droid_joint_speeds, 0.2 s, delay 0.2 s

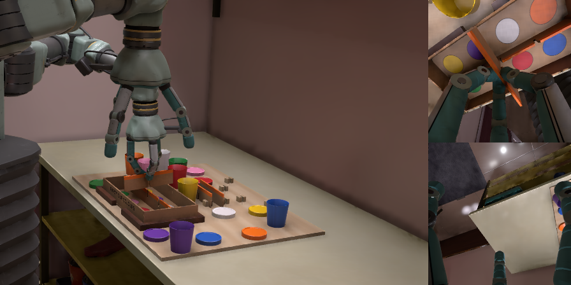R joints 113 4 -87 84 -108 119 131, 449 57 311, 0 0 -100, 0 100 0, 142, tips 0 -82 147, 71 41 147, -71 41 147. L joints 84 114 -94 132 -127 95 -46, 206 518 92, 5 4 -100, 80 -60 1, 0, tips 0 9 146, 6 -4 145, -5 -4 146. Torso joints 360. Base. Camera 1019 -914 598, -40 88 -25, 91 42 6

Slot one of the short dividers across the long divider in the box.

[0.00, 0.00, 0.00, 0.00, 0.00, 0.00, 0.00, 0.00, 0.000, 0.000, 0.000, 0.000, 0.000, 0.000, 0.000, 0.000, 0.000, 0.00, -0.01, -0.09, 0.00, -0.02, -0.09, 0.05, 0.89, 0.000, 0.000, 0.000, 0.000, 0.000, 0.000, 0.000, 0.000, 0.000, 0.000, 0.000, 0.000, 0.00]
